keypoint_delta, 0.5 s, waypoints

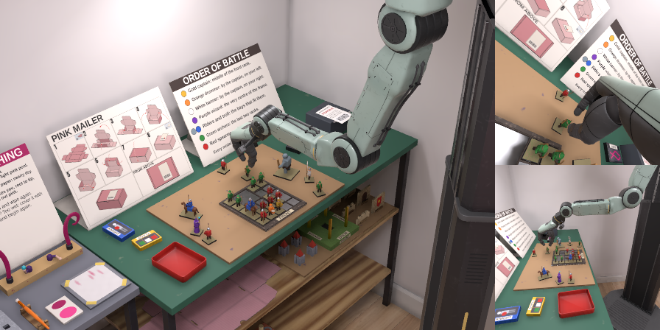R -14 1289 1983, 12 98 19, -61 -8 79, 9, tips 19 37 148, 21 76 150, 8 52 89, -13 48 79. Base. Camera 1370, -1 55 83, 100 1 0

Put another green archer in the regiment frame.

R499527500497499504503500497t500500500i500500500m500500500r499500500 B500500500
